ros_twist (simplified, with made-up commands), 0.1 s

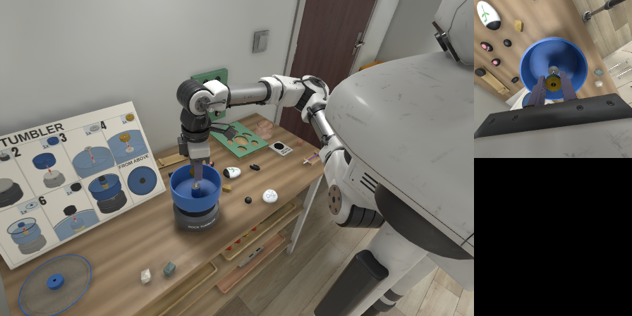R 558 233 182, 0 0 -100, -98 18 0, 28. Base. Camera 59 410 671, 66 -40 -63, -46 -89 8

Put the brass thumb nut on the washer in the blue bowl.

twist: {linear: {x: 0.000, y: 0.001, z: -0.058}, angular: {x: 0.00, y: 0.00, z: 0.00}}
gripper: {position: 0.000}
cmd_vel: {linear: {x: 0.000, y: 0.000}, angular: {z: 0.00}}
